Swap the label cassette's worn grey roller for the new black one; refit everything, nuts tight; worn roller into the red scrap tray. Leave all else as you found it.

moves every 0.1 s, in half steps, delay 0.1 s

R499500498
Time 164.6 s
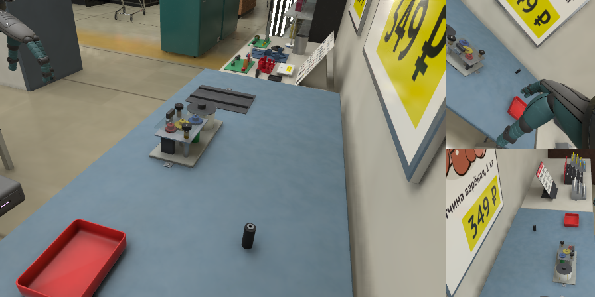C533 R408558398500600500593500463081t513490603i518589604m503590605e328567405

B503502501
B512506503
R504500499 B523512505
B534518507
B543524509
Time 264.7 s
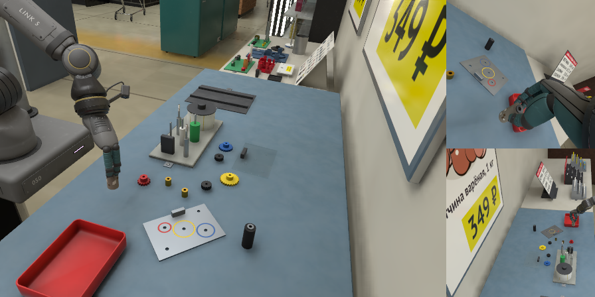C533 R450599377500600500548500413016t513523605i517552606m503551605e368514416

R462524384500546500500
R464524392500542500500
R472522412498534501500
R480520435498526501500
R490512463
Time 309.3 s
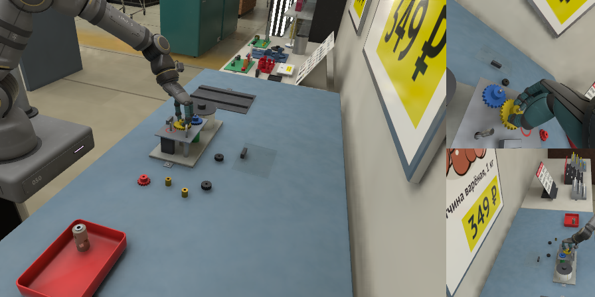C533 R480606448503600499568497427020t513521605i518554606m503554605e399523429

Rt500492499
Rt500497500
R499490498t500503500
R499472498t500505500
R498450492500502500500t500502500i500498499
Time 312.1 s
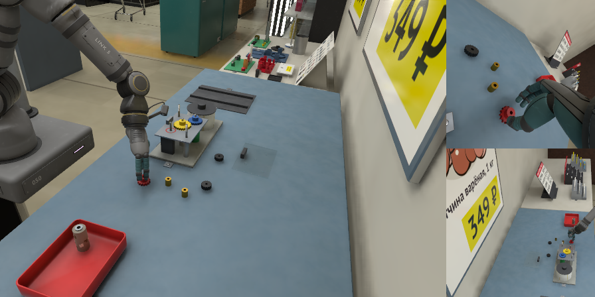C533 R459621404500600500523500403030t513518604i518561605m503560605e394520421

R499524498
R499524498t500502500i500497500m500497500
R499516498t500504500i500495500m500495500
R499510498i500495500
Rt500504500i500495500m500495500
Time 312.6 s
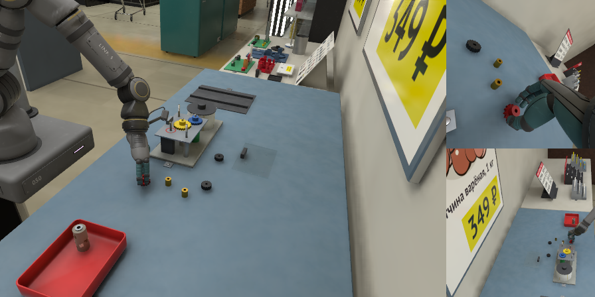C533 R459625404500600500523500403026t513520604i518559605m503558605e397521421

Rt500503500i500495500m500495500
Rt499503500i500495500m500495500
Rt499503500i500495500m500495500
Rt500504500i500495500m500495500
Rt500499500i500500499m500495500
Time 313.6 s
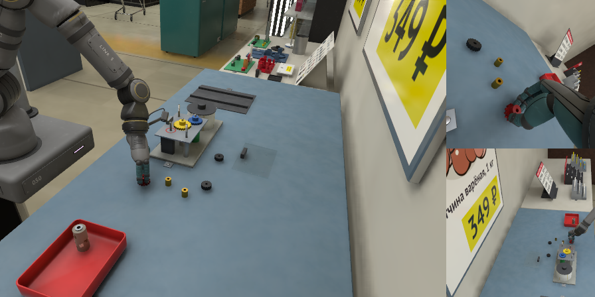C533 R459626404500600500523500403014t513524604i518550605m503549605e398521421

Ri500493498
R502490499t501510497
R502474501
R505452511500496500500
R509434526500488500500i499493497m500497498
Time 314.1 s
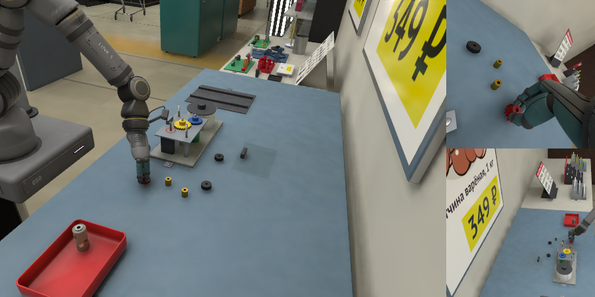C533 R459624404500600500523500403013t513525604i518550606m503549605e397521421

R516422550500480500500
R523414568500472500500
R527414582500466500500
R531418589501462502500
R532426593500460500500
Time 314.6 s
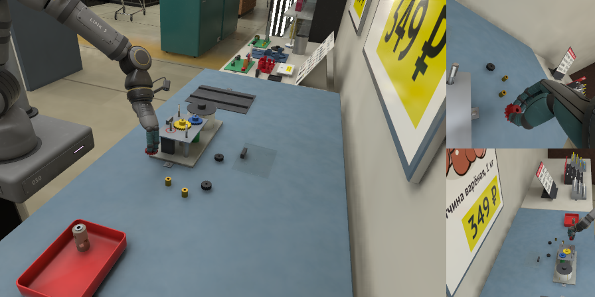C533 R463607417501600500539500408013t513525604i518550605m503549605e388517421

R533438597500460500500
R530454595500462500500
R529470590500464500500
R523490570502470499500
R517510545502480499500
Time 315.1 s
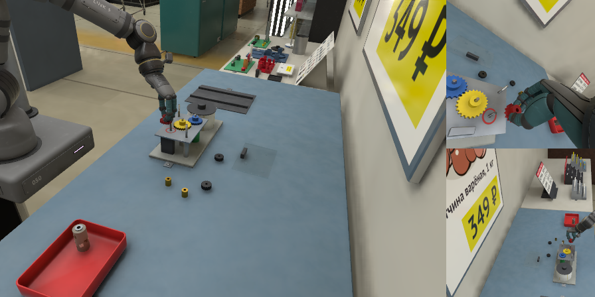C533 R470596437500600500563500423013t513525604i518550605m503549605e386517423

R508518523
R504514507500496500500
hold
hold
hold
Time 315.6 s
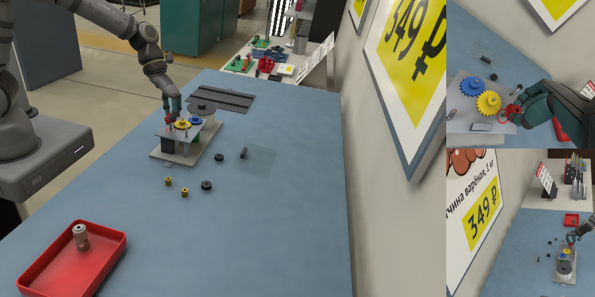C533 R472598441500600500568500427013t513525604i518550605m503549605e389518425

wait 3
R499500498503500497500
R499500498505500495500
R499500498505500495500
R499500498503500495500
R501502498503500495500
hold
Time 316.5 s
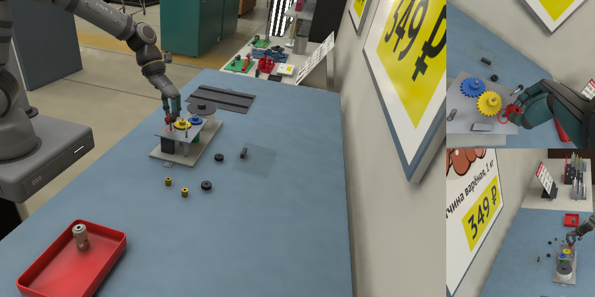C533 R472599441503600502568500427013t513525604i518550605m503549605e388518424

R499504498
R499508498
R499510498
R501510498
R501506498t500510497m500498499
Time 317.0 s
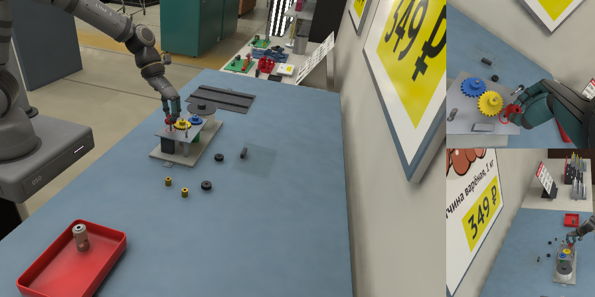C533 R472600441505600503568499427013t513525604i518550605m503549605e388518424

hold
R499502498
hold
R499500498
hold
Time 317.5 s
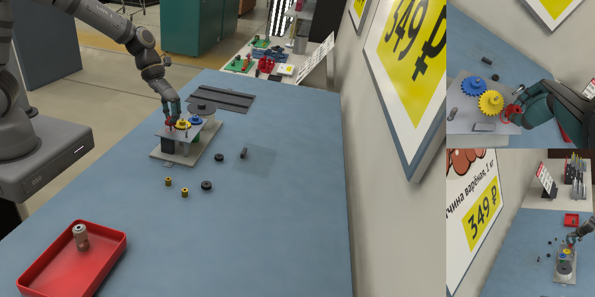C533 R472601441505600503568499427013t512525604i518550605m503549605e388518424

hold
R499510498
R499520498
R501528498
R501528498t501508498i500495498
R501520498t500503500i500498500m500499500
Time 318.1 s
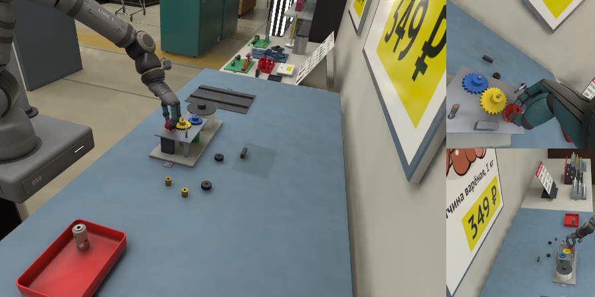C533 R472604441504600503568499427013t512525604i518550605m503549605e389518425

R499512498t500499500i500501500m500501500
R499504498t500499500i500501500m500502500
Rt500498500i500502500m500502500
Rt500498500i500502500m500503500
Rt500494500i500507500m500507500
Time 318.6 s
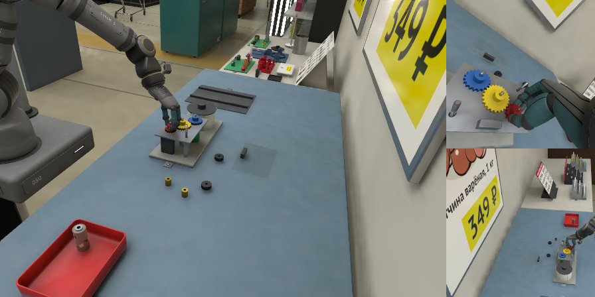C533 R472606441505600503568499427017t512523604i518553606m503552605e390519425

Rt501494500i500509500m500509500
Rt501496500m500508500
hold
hold
R501482498m501501500
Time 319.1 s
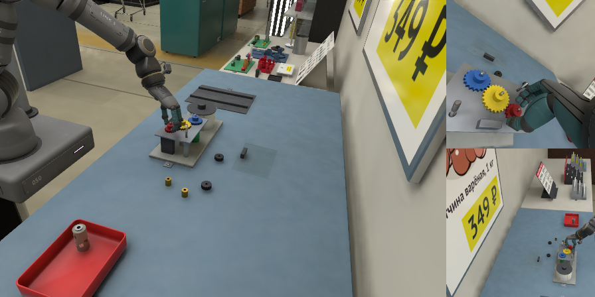C533 R472606441505600503568499427031t512517604i518562606m503561605e390519425

R501462498t500502500i500499500m501500500
R503440489t501506499i499496499m501498499
R507430473500502500500t500502500i500498500m500498500
R519444441499510502500t500503500i500497500m500499500
R531468409499516502500t500498500i500501500
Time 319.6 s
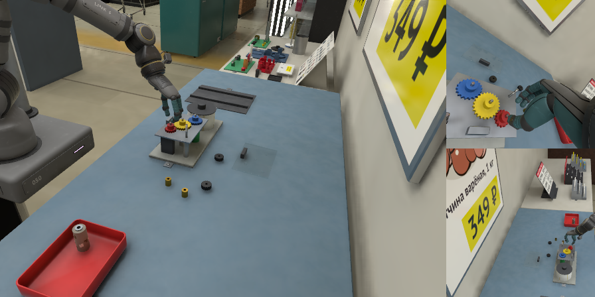C533 R472598440505600503568499427027t513521604i518559605m504560605e387517424

R536500390499518504500
R538524384499518502500t500498500i500501500
R536546389499518502500
R535562393499516502500
R532574398499516502500
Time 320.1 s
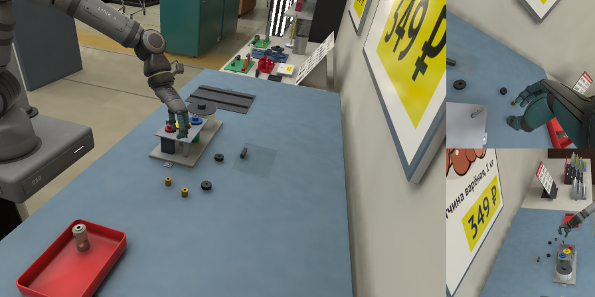C533 R480599417502600502558500418029t513519604i518560605m504560605e391518421

R531578402499516502500
R530576407499516502500
R526572414499514502500
R520564436498510501500
R512552459
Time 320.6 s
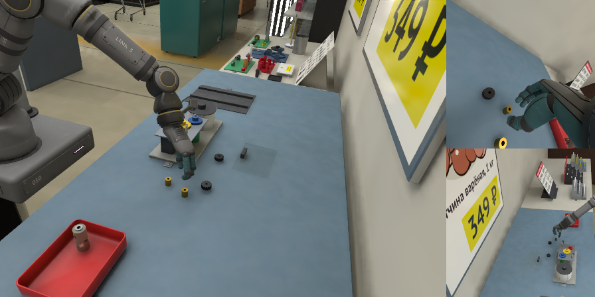C533 R486615397500600501548501412029t513519604i518560605m504560605e404525418

R505532480
hold
R501504498
hold
hold
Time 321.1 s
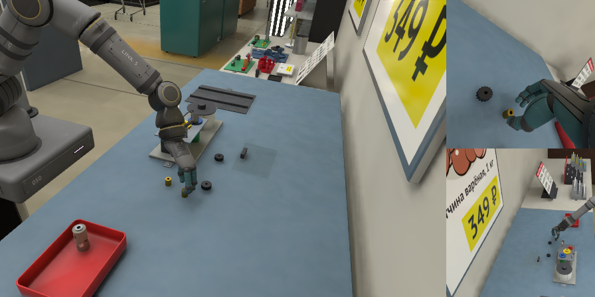C533 R487621393500600500547500412029t513519604i518560605m504560605e408528418

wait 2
R499510498
R499522498
R500530500
R500528500t500502500i500497500m500498500e515510496
R500520500t500504500i500495500m500496500
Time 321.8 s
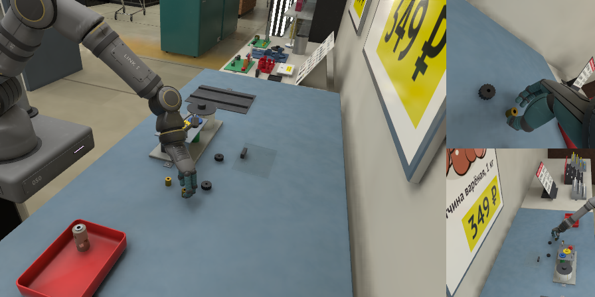C533 R487624393500600500547500412029t513519604i518560605m504560605e410529418

R501512498i500495500m500496500
Rt500504500i500495500m500496500
Rt500503500i500495500m500496500
Rt500503500i500495500m500496500
Rt500503500i500494500m500496500
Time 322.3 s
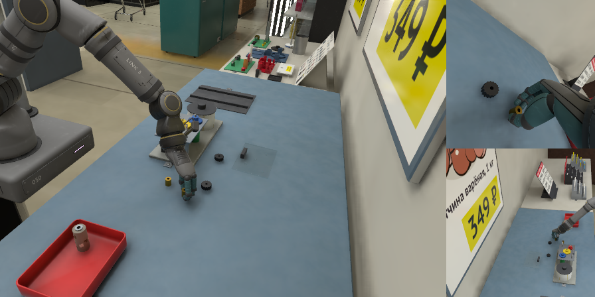C533 R487627393500600500547500412017t513524604i518552606m504554605e412530417

Rt500503500i500494500m500496500
Rt500504500i500494500m500496500
Rt500499500i500497499m500495500
Ri500500499m500495500
Rt500505499i499496499m500500499
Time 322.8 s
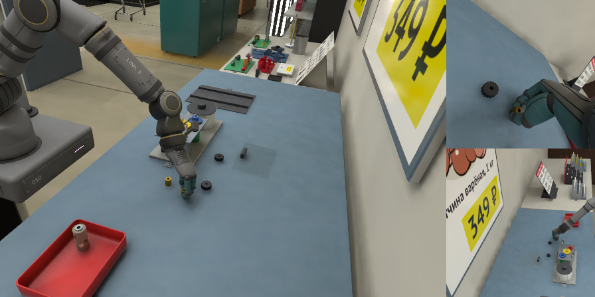C533 R487627393500600500547500412010t513525605i518547606m504549605e412530417

Rt501511497i499494498m500500499
Rt500510498m500501500
Ri500494498m500499499
R498488501t501509498i500493498m500498499
R499468502
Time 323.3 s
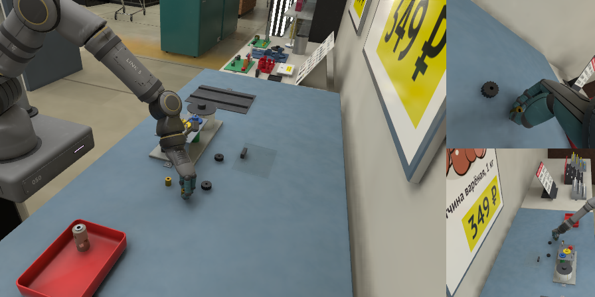C533 R487627393500600500547500412009t512527604i518546606m504550605e412530417

R496444516i499493497
R492424538500496500500m500497499
R488412563500492500500i499493497
R485406583501490502500t502510497
R482404594501490502500
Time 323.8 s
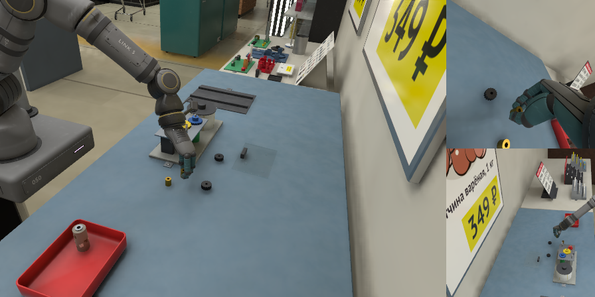C533 R486615399501600500549500413008t512527604i518545605m503550605e405525418

R481404598501490502500t502511496i499492497
R481414605500488500500t502512496m500496498
R479430612500488500500
R478452622500486500500i499491496
R476472631500486500500t501511497
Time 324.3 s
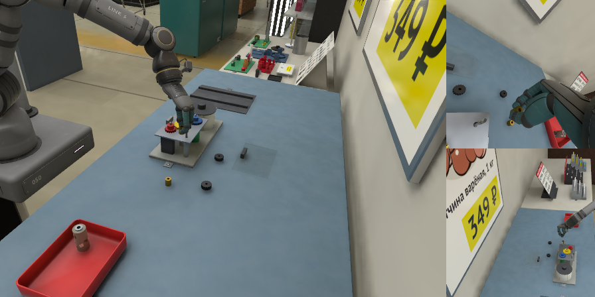C533 R482595423500600500556499417007t513527604i518546606m503549605e395520422

R477484635500486500500
R477490635500486500500
R476494631502486501500
R478496624502486501500
R480504601502488499500
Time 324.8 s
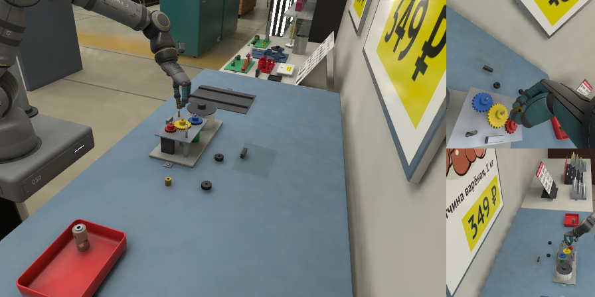C533 R477592452500600500565500424008t513527604i518545605m503549605e395521428

R488518570500492500500
R494524537
hold
R499508502502498499500
hold
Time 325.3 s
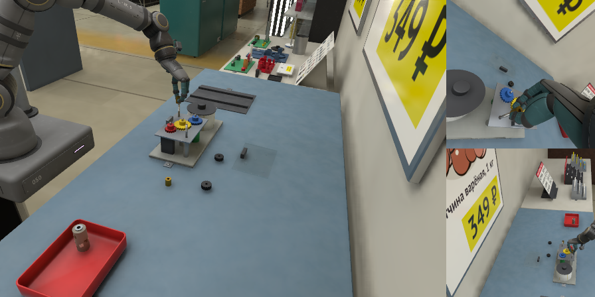C533 R475595464500600500568500427008t513527604i518545605m503549605e398523433

hold
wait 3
R502498499
R504498501502500499500
R504500501
R502502499
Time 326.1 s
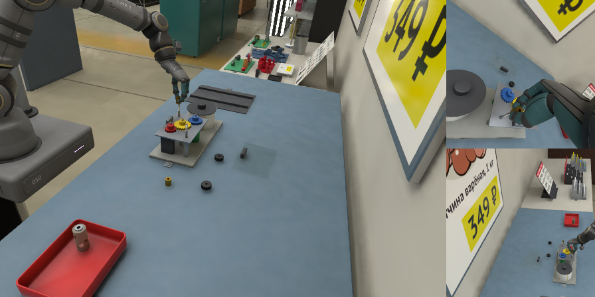C533 R475595464501600500569500427008t513527604i518545605m503549605e398523433

R501506498
R499508498t501512496m501498499
R499510498
R499510498
hold
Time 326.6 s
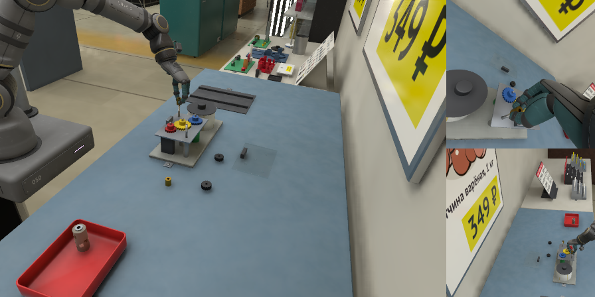C533 R475597464501600501569500427008t512527604i518545605m504550605e398524433

hold
hold
hold
R501518498
R501536498
R499550498
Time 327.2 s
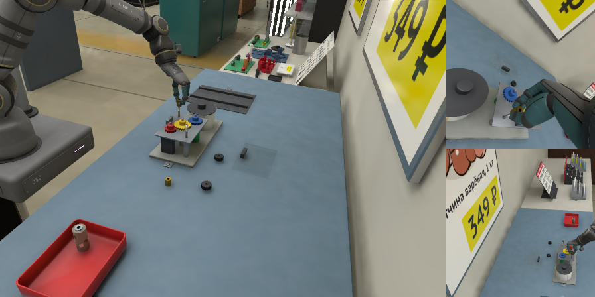C533 R476598464501600501569500427008t512527604i518545605m504550605e399524433

R499548498t502508498i500494498m500497499
R499534498t501503499i500498499m500499499
R499518498t500499500i500501500m500501500
R499506498t500499500m500502500
Rt500498500i500502500m500502500
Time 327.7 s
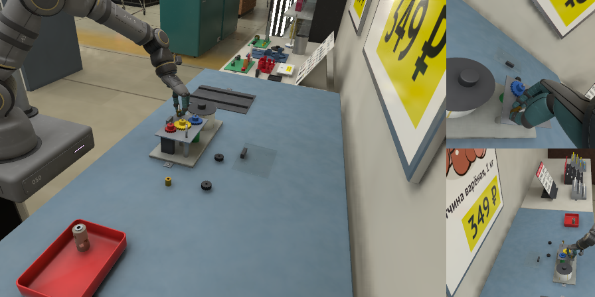C533 R476607464501600501568500427010t512526604i518546605m504550605e401526435

Rt500498500i500502500m500503500
Rt500494500i500508500m500506500
Rt500493500i500512500m500508500
Rt500495500
Rt501498500
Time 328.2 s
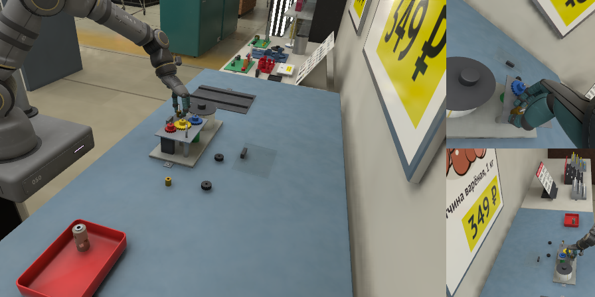C533 R476607464501600501569500427022t512521604i518553605m504557605e401526435

Ri500503500
R501488498
R501470498
R500448494
R499430488
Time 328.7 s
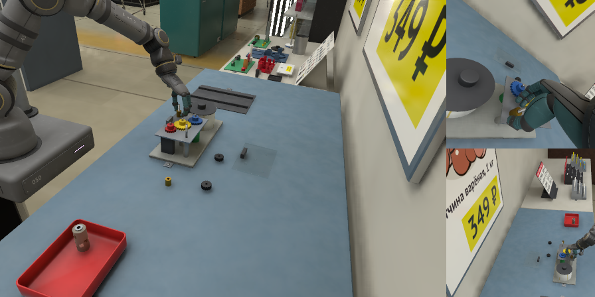C533 R476606464501600501569500427029t513519604i518560605m504560605e401525435

R498432463i500499500
R501450427
R500474394
R500490373
R500498365498502501500
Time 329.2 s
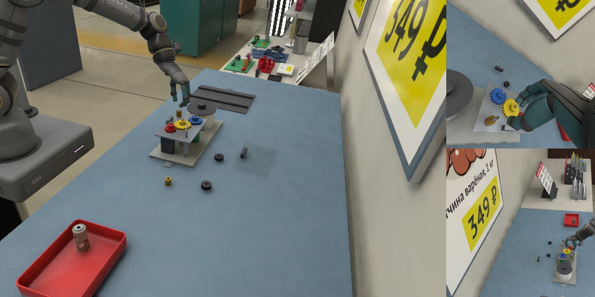C533 R476594454501600501569500427029t513519604i518559605m504560605e394521429

R499500361
R500512365
R500530371
R499556382
R500578394
